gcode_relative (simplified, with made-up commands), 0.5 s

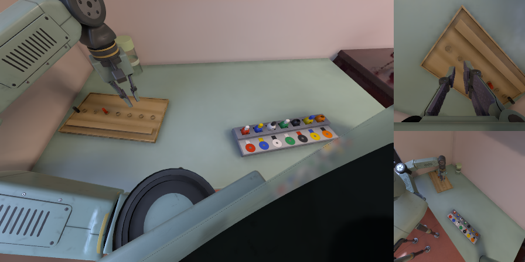R 628 16 107, 0 0 -100, -12 99 0, 18. Base. Head -27 57. Camera 218 -32 429, 48 -24 -84, -45 -89 0

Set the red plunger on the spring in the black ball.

G91 G1 X61.5 Y92.8 Z-16.7 A-0.2 B-0.2 C4.6 S18.0
